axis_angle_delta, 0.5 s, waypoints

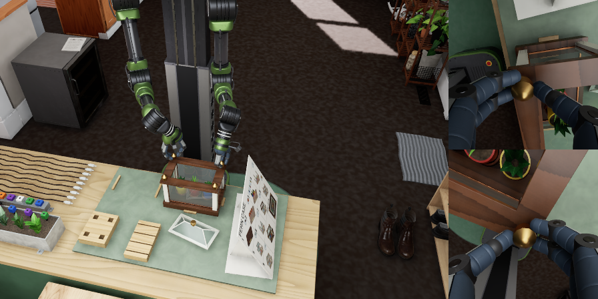R 472 95 1028, 0 -1 -100, 52 -85 1, 17, tips 0 -18 145, 12 16 146, -12 16 146. L 470 319 1028, -1 0 -100, 97 -23 -1, 15, tips 0 18 143, 12 -11 145, -12 -16 146. Base. Camera 1686 591 2301, -71 -15 -69, -22 97 1

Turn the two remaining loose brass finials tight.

right position: 0.2 0.1 0.0; rotation: 0.01 0.00 -1.00 50.6; gripper: 0.3; thumb: 0.0 0.1 0.0; index: 0.0 0.0 0.0; middle: 0.0 -0.1 0.0
left position: 0.0 -0.1 0.1; rotation: -0.01 -0.01 -1.00 51.4; gripper: 0.2; thumb: 0.0 -0.1 0.0; index: 0.0 0.2 0.0; middle: 0.0 0.2 0.0
base: 0.0 0.0 0.0
